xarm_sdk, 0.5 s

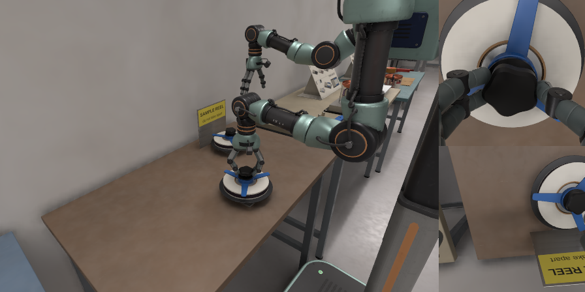R 606 -129 1116, 0 0 -100, 0 100 0, 126, tips 0 -75 146, 12 74 147, -12 74 147. L 357 236 946, 0 0 -100, 72 69 0, 40, tips 0 29 145, 12 -27 146, -12 -29 146. Base. Camera -101 812 1424, 63 -62 -46, -71 -70 -3
right.set_servo_cartesian([606.3, -129.3, 1115.8, -179.8, -0.1, 180.0])
right.set_gripper_position(850)
right.move_thumb(0.0, -74.9, 145.6)
right.move_index(11.5, 73.6, 146.7)
right.move_middle(-11.5, 73.6, 146.7)
left.set_servo_cartesian([356.7, 236.1, 945.6, -179.9, 0.1, 133.9])
left.set_gripper_position(270)
left.move_thumb(0.0, 29.2, 145.0)
left.move_index(11.5, -27.3, 146.3)
left.move_middle(-11.5, -28.6, 146.3)
base.move(0.0, 0.0, 0.0)

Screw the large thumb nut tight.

right.set_servo_cartesian([607.0, -130.2, 1115.2, -180.0, -0.1, 180.0])
left.set_servo_cartesian([358.6, 233.0, 945.7, -180.1, 0.1, 101.4])
left.set_gripper_position(329)
left.move_thumb(0.0, 34.2, 145.1)
left.move_index(11.5, -33.0, 146.5)
left.move_middle(-11.5, -33.8, 146.6)
